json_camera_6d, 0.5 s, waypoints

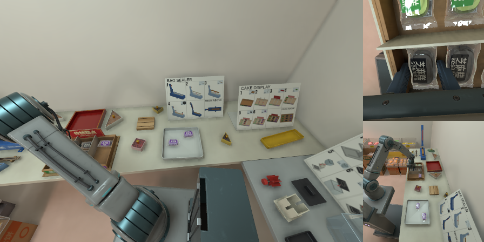R -570 231 753, 1 75 66, -9 -65 75, 46. Base. Head -86 46. Camera 723, 0 -70 -72
{"arm": {"position": [-0.570, 0.231, 0.753], "rotation": [-0.996, 0.065, -0.058, -0.086, -0.653, 0.752], "gripper": 0.046}, "base": [0.000, 0.000, 0.000], "head": [-1.498, 0.800]}

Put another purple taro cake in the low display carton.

{"arm": {"position": [-0.571, 0.194, 0.720], "rotation": [-0.996, 0.065, -0.058, -0.086, -0.653, 0.752], "gripper": 0.046}, "base": [0.000, 0.000, 0.000], "head": [-1.498, 0.800]}
